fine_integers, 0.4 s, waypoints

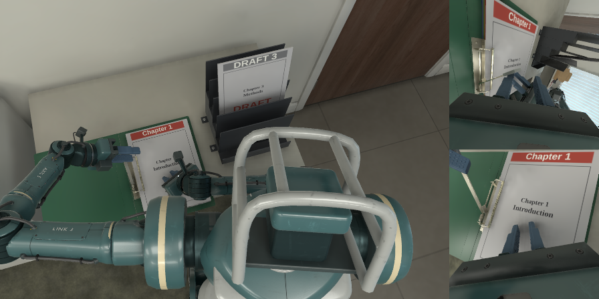R 312 246 32, 39 47 -79, 67 -73 -10, 20. L 354 352 120, 22 -78 -58, 16 -56 81, 40. Base. Camera -75 139 1235, 37 -5 -93, -2 -100 5
31166,24629,3190,-25374,-9425,-7972,2039,35402,35198,12012,21716,3103,1531,4003,0,0,0

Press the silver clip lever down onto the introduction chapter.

31213,24641,2629,-25348,-9441,-7884,1999,38408,36028,8937,21711,3107,1561,4000,-4,-5,0
